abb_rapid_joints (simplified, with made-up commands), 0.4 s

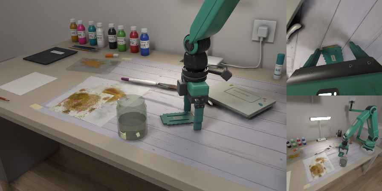R joints 17 26 123 30 -58, 362 -114 14, 1 0 -100, -65 76 -1, 94. Camera 80 557 448, 50 -74 -45, -84 -54 -3
MoveAbsJ [17.5,26.5,122.7,30.2,-57.9], v10, fine, tool0;
g_MoveTo 93.7;

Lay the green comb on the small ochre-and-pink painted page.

MoveAbsJ [16.7,25.0,120.9,34.1,-57.3], v40, fine, tool0;
g_MoveTo 94.0;
